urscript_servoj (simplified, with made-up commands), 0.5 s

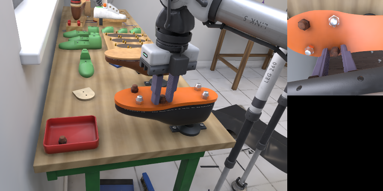R joints -38 98 78 106 79 99 29, 699 -127 129, 0 0 -100, -99 15 0, 25. Torso joints 589. Camera 998 189 395, -52 -67 -53, -82 56 10
servoj([-0.6687, 1.7167, 1.3631, 1.8457, 1.3736, 1.7248, 0.5147])
rq_move(197)
set_torso([0.589])

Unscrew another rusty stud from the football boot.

servoj([-0.6686, 1.7318, 1.3753, 1.8434, 1.3626, 1.7140, 1.6696])
